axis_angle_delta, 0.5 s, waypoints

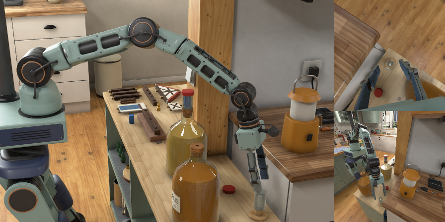R 672 -325 140, 20 -17 -97, -65 -76 0, 68. Base. Camera 38 -1557 946, 24 89 -39, 97 -26 0

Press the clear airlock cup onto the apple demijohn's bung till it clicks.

position: 0.0 0.0 -0.9; rotation: -0.45 -0.89 0.03 0.2
base: 0.0 0.0 0.0
